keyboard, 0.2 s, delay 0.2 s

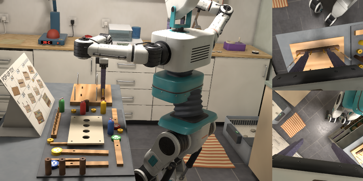R 277 382 2085, 0 100 0, -66 0 -75, 128. L -150 612 1734, 0 100 0, 11 0 -99, 82. Base. Camera 693, 2 35 94, 100 -7 0

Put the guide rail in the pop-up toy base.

L> a13 r17 s33 q7
